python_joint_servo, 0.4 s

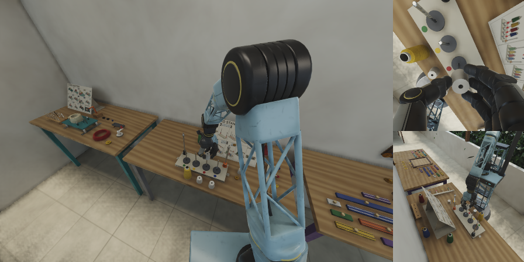R joints -27 24 -13 117 8 40 59, 604 156 146, 0 0 -100, 63 -78 0, 30, tips 0 -24 176, 30 18 177, 0 29 179, -30 18 176. Torso joints 487. Base. Camera 25 206 827, 77 3 -64, 3 -100 0
arm.servo_j([-0.473, 0.413, -0.234, 2.037, 0.147, 0.706, 1.033])
arm.gripper.move(0.030)
arm.move_thumb(0.000, -0.024, 0.176)
arm.move_index(0.030, 0.018, 0.177)
arm.move_middle(0.000, 0.029, 0.179)
arm.move_ring(-0.030, 0.018, 0.176)
torso.move(0.487)
base.move(0.000, 0.000, 0.000)

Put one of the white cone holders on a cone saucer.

arm.servo_j([-0.453, 0.502, -0.207, 2.062, 0.182, 0.593, 1.007])
arm.gripper.move(0.015)
arm.move_thumb(0.000, -0.015, 0.173)
arm.move_middle(0.000, 0.014, 0.175)
arm.move_ring(-0.030, 0.017, 0.176)
